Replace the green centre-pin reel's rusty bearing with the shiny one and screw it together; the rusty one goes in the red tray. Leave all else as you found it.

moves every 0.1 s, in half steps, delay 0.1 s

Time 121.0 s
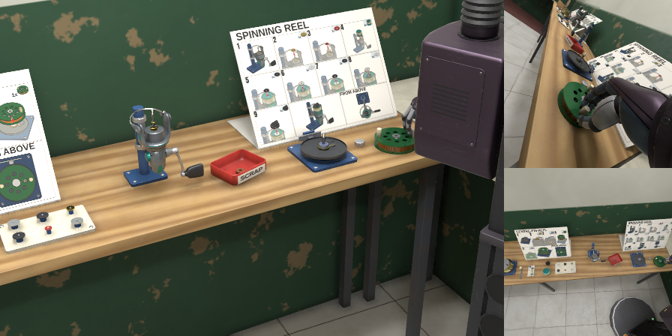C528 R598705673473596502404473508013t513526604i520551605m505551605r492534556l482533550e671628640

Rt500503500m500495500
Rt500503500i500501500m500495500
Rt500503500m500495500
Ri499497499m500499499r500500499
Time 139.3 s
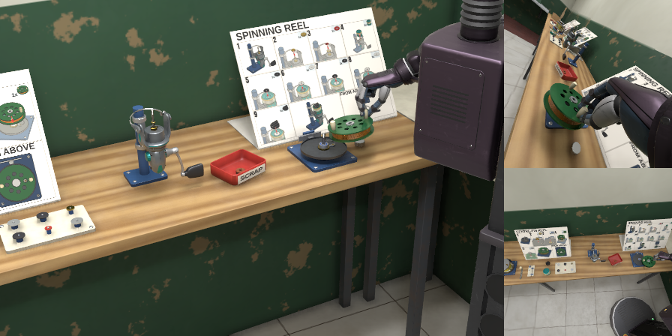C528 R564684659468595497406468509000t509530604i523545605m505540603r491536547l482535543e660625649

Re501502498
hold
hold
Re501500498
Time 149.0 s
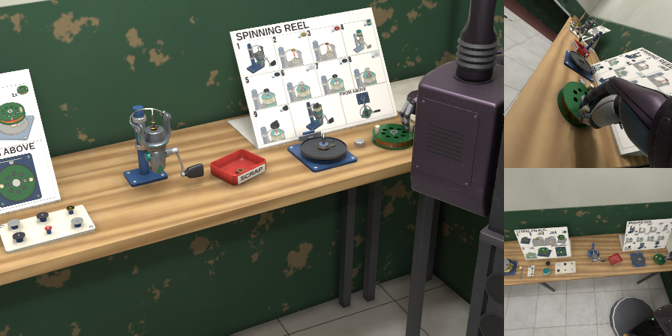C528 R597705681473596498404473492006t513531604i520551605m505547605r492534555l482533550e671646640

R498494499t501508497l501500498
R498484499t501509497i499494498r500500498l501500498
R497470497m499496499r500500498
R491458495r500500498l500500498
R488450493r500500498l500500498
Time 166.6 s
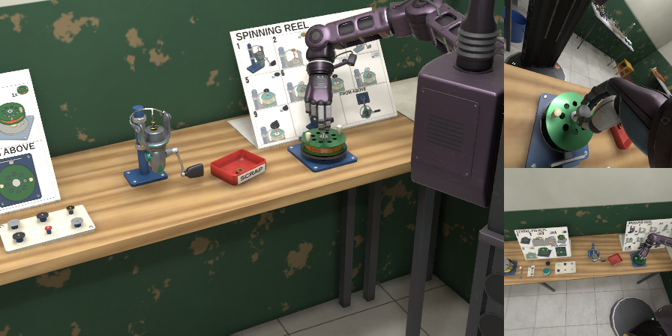C528 R540692659500600499491500400018t513524604i520554605m506553605r491536547l481535543e596628660

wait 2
R501510498e496498500
R501520498
R498522499
R499518497
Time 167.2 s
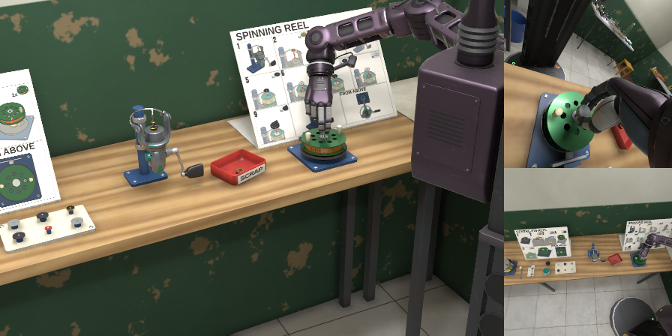C528 R540694659500600499490499400018t513524604i520554605m506553605r491536547l481535543e596627660

hold
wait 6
R503500499
hold
hold
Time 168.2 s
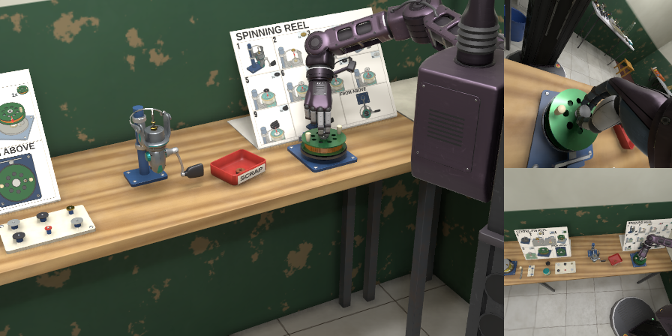C528 R540696659500600499490499400017t512524604i520554605m506553605r491536547l481535543e595629660

R503500497502538501500t504519493i498489496m499491496
R503500497502578501500t504521493i498488496
R503498499500604500500
R503498499500612500500e599498510
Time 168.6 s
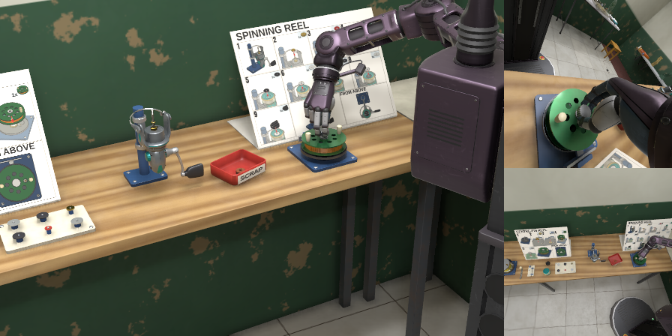C528 R540696659500600500457500410017t512524604i520554605m505553605r491536547l481535543e602628661

R503498499500608500500
R503498499501604503500
R501498498499588502500
R501498496499564502500
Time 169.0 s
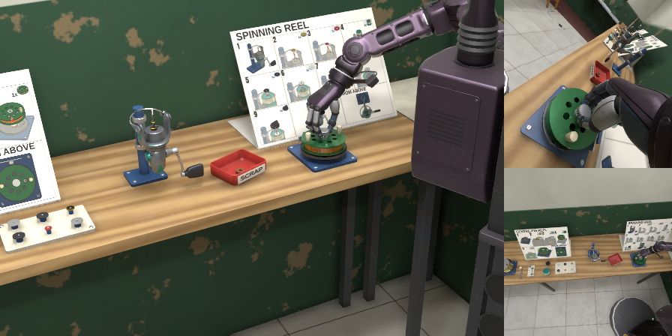C528 R540696660501600501407501462017t512525604i520554605m505553605r491536547l481535543e618625662

R500498496499548502500e488450491
R501498496500544500500e481450488
R502498494500542500500e490470492
R501500492500544500500i498487495e514514503
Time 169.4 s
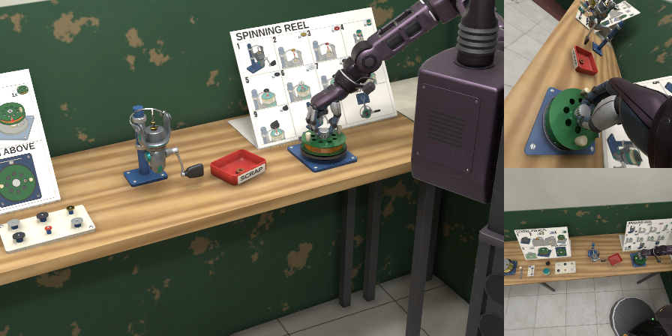C528 R540696659500600500400500496017t512525604i520554605m505553605r491536547l481535543e617614661

R500500494500564500500e536564512
R501500496500584500500e530582511
R501498498502600501500
R501498498502610501500
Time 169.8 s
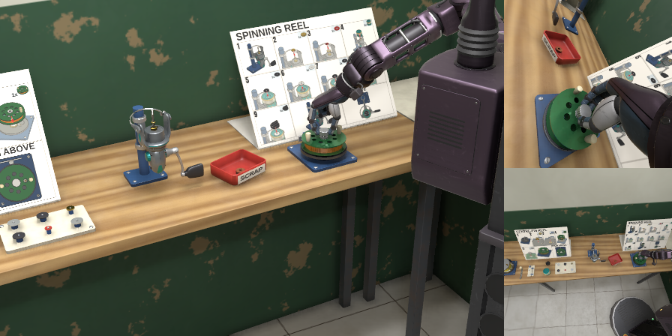C528 R540696659500600499410501543016t511525604i520554605m505554605r491536547l481535543e621623662

R499498497502614501500e425510501
R499498497500616500500e396480492
R497498497501618498500e374446478
R499498497503616499500e364424457
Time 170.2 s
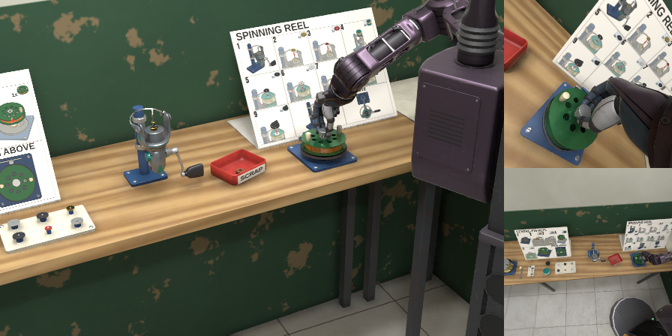C528 R540696659500600499467501594016t512525604i520554605m505553605r491536547l481535543e608625662

R501498498503616499500e370426442
R500496500503616499500e388444440
R500496500501612498500e408468444
R500496500501606498500e423482449
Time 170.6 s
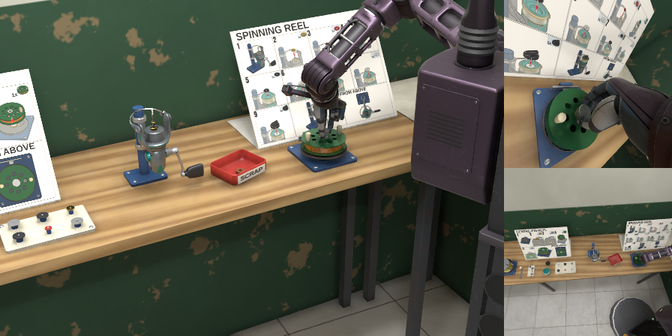C528 R540696659499600500546500589017t512524604i520554605m505553605r491536547l481535543e583612652

R499496497501572498500e453492467
R499496497500534500500
R501496498500510500500
Rt505521492
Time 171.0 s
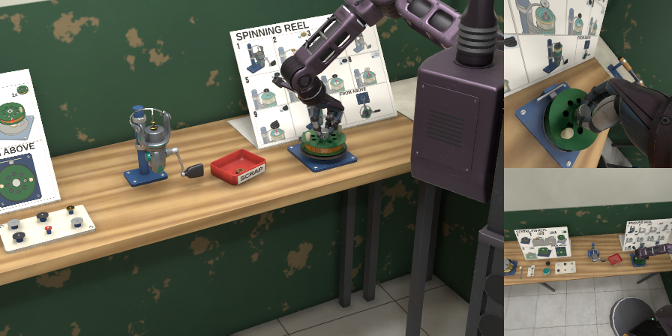C528 R540696659500600500578500562017t512524604i520553605m505553605r491536547l481535543e573610645

hold
Rt503514496i498492498m500495498
Rt501503500i500498500m500499500
Rt500499500i500501500m500502500
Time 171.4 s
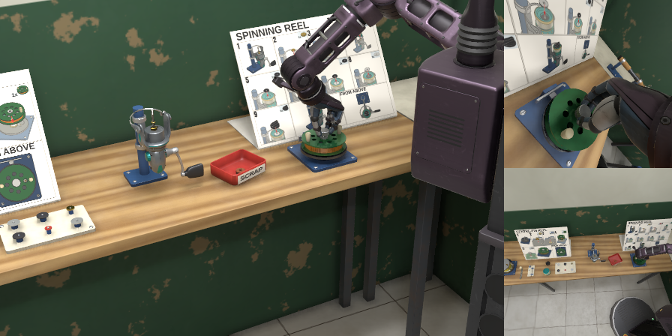C528 R540696659500600500579500562017t512523604i520554605m505553605r491536547l481535543e573610645

Rt500497500i500503500m500504500
R499498497i500503500
hold
Rt500499500i500500499
Ri500501500m500501500r500499503l500499503
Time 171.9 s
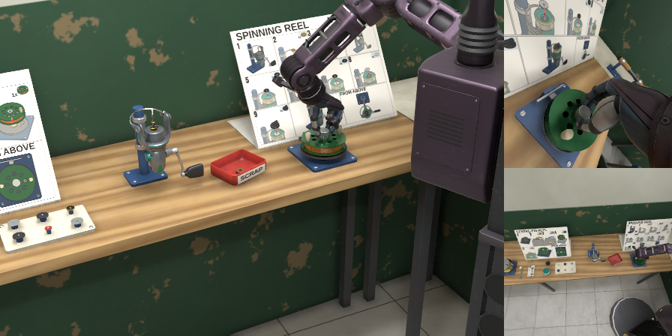C528 R540696659500600500579500562024t512520605i520557605m505557605r491536547l481535543e573610645

R501500498500496500500
R501500498500484500500t501500500m501501500r500499506l501498505e497486492
R501500498500468500500l501499503
R501500498500440500500m500501500l501499502
